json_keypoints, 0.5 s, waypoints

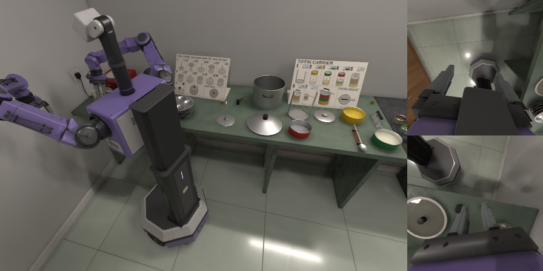R 531 -127 195, -6 24 -97, 78 61 10, 30. L 503 241 250, 0 0 -100, 0 -100 0, 94. Base. Camera -675 474 871, 42 -59 -69, -85 -53 -6
{"right": {"points": [538.0, -155.5, 311.6, 511.0, -142.6, 192.7, 550.3, -111.9, 197.7]}, "left": {"points": [502.5, 240.9, 369.9, 502.6, 183.9, 249.9, 502.6, 297.9, 249.8]}, "base": [0.0, 0.0, 0.000]}

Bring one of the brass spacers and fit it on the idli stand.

{"right": {"points": [576.5, -179.5, 191.5, 556.2, -135.2, 79.0, 606.2, -133.6, 81.8]}, "left": {"points": [502.5, 241.2, 369.8, 502.6, 184.1, 249.8, 502.5, 298.1, 249.7]}}
